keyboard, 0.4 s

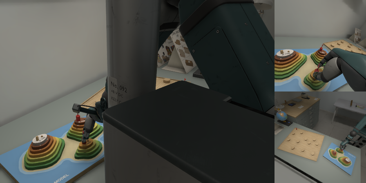R -158 450 653, -40 92 -4, -14 -2 99, 10, tips 15 29 124, 15 64 126, 6 43 74. Base. Camera 541, 1 40 91, 100 -3 0

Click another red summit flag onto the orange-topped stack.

> x10 thumb 0 3 0 index 1 -7 0
